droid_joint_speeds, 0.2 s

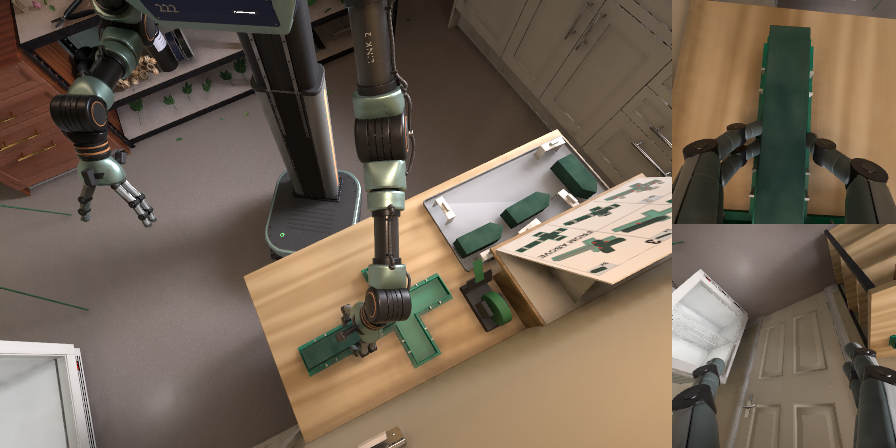R joints -27 17 134 8 -69 -86, 408 -273 246, 60 1 -80, -12 99 -8, 126, tips 0 -75 146, 12 74 147, -12 74 147. L joints 23 12 48 33 -63 20, 564 288 47, 23 -29 -93, -79 -61 -1, 41, tips 0 29 145, 12 -29 146, -12 -29 146. Torso joints 917. Base. Camera 617 324 943, -35 -13 -93, -16 98 -7

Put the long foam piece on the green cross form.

[0.01, -0.01, -0.01, 0.00, -0.01, -0.01, 0.00, 0.000, 0.000, 0.000, 0.000, 0.000, 0.000, 0.000, 0.000, 0.000, 0.02, 0.00, -0.03, 0.00, 0.01, -0.01, 0.70, 0.000, 0.096, 0.025, 0.000, -0.085, 0.020, 0.000, -0.084, 0.020, 0.000, 0.000, 0.000, 0.00]
